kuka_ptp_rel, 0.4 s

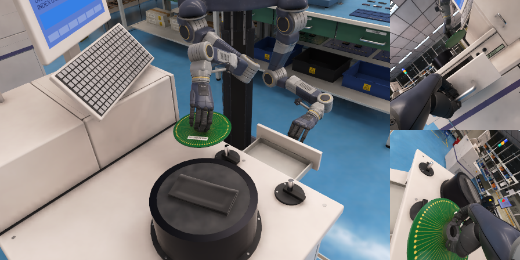R joints -42 71 57 93 -48 -86 -48, 585 -191 969, 7 -22 -97, 98 18 4, 43, tips 14 16 124, 22 74 126, 4 74 126, -12 66 122, -28 68 109. L joints 37 -9 -4 93 76 -80 -92, 415 167 721, 42 -46 -78, -54 56 -62, 0, tips 16 -38 124, 20 -53 125, 5 -52 125, -12 -54 122, -28 -53 109. Torso joints 495. Camera 1490 -171 1636, -79 -4 -61, 1 100 -8

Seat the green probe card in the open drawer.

R: PTP_REL {A1 -13.34, A2 -2.57, A3 -2.56, A4 2.64, A5 -2.14, A6 -1.24, A7 5.32}
R: GRIP(28.4)
R: SET_thumb({thumb_x -0.2, thumb_y -1.1, thumb_z 0.0})
R: SET_middle({middle_x -0.2, middle_y 1.7, middle_z 0.8})
L: GRIP(0.1)
